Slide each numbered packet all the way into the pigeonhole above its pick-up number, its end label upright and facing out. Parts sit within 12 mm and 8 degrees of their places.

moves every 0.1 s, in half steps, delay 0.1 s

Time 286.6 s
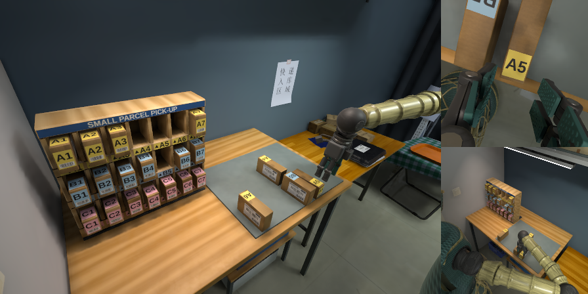C531 R614626419495600506578500563054e734553438

R499516498
R498534500500502500500
R500550500
R500558500
R500560500
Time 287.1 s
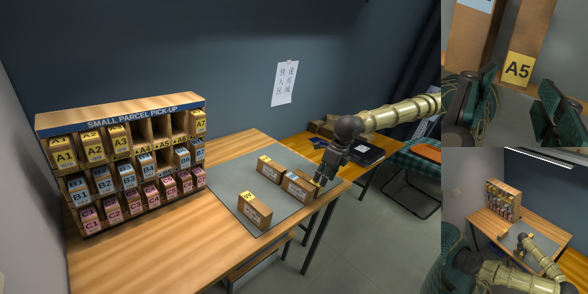C531 R613636419496600506578500562054e731553439

R500560498
R500554498
R500544498
R500526498
hold
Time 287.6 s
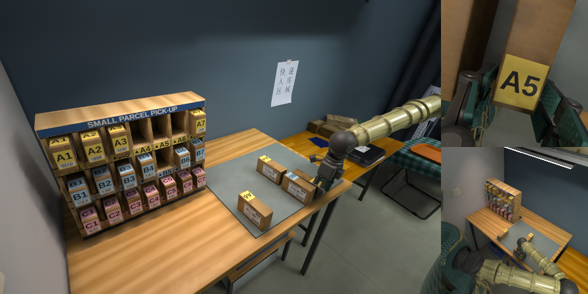C531 R614649419496600506578500562054e728554441

R498498500
R498498500500500500484
hold
hold
hold
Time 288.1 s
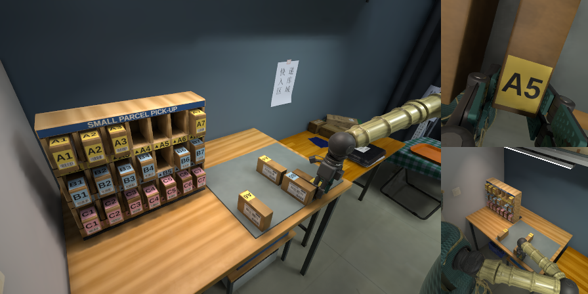C531 R613649419496600506578500562042e727554441

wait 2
R500476500
R500450500
R499424498
R499412498
R491414496
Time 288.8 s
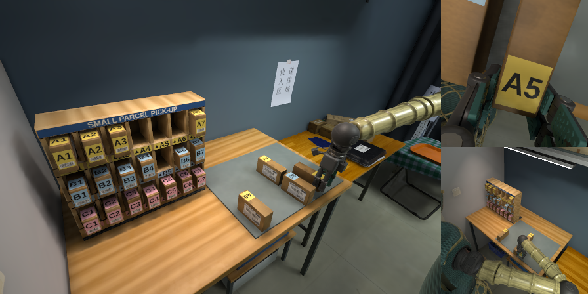C531 R613635419495600506578500562042e732553439

R480426491500502500500
R451436480500504500500
R427444468500504498500e409460546
R412450462
R407456459500502500500
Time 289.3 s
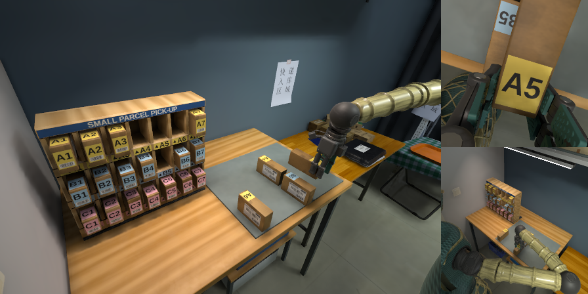C531 R599618413497600506580499560042e714544447

R407458459
R407460459500502502500
R405462460500502502500e380458518
R403462460501502502500e381466514
R405464458501502502500
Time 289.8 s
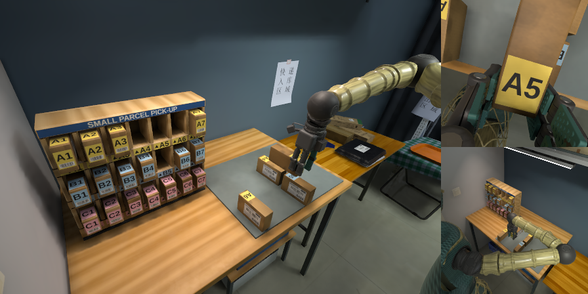C531 R574607402496600506581499559042e681532454

R407464459
R407466459e392466494
R405466460e390470488
R403468460500502500500e391470484
R403466460e394470478
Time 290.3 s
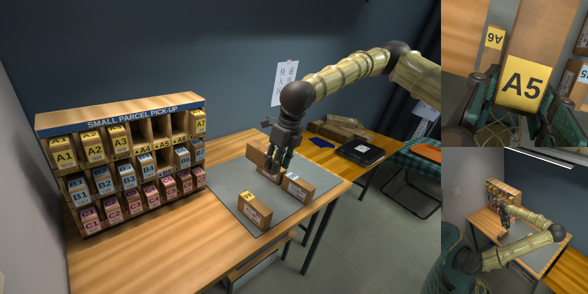C531 R545597390497600506582499558042e650522452

R403466460e397472473
R403468460e402476470
R404470462e405480467
R404468462e408482463
R402468462e412484462
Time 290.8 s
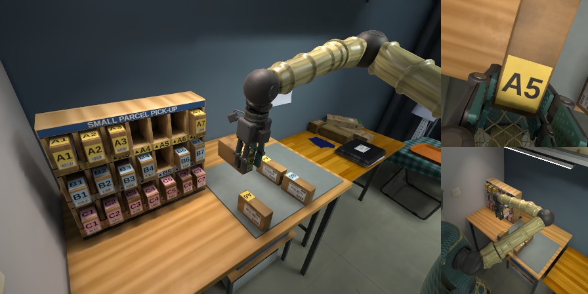C531 R519589379497600506582499558042e623516443

R402468462e413486458
R402468462e416486455
R404468462e419486452
R406468463e420488448
R410470466e426494449
